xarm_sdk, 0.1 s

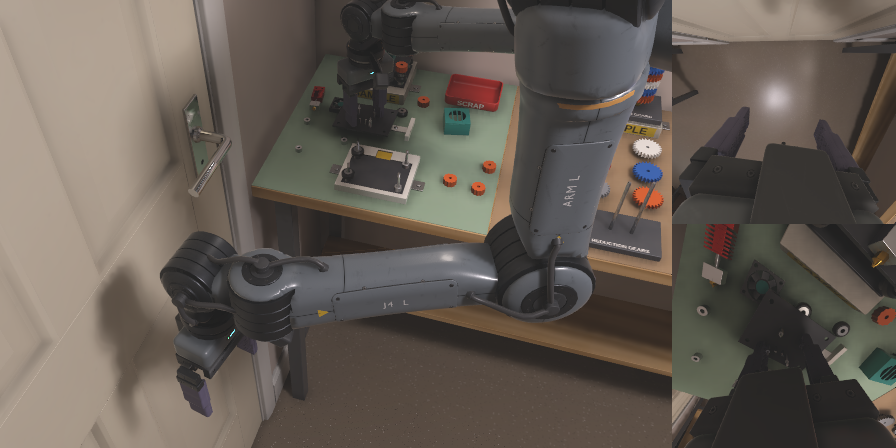R 437 -246 34, -2 -1 -100, -57 -82 2, 50. L 330 380 71, 0 0 -100, 0 -100 0, 94. Base. Camera -23 729 852, 33 -61 -72, -88 -47 0
right.set_servo_cartesian([437.4, -246.2, 34.2, 179.0, 0.7, -34.5])
right.set_gripper_position(452)
left.set_servo_cartesian([330.5, 380.0, 70.6, -180.0, 0.0, 0.0])
left.set_gripper_position(850)
base.move(0.0, 0.0, 0.0)

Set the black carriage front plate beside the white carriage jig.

right.set_servo_cartesian([434.2, -246.2, 47.2, 179.6, 0.1, -34.5])
right.set_gripper_position(357)
left.set_servo_cartesian([330.2, 379.9, 70.5, -180.0, 0.0, 0.0])
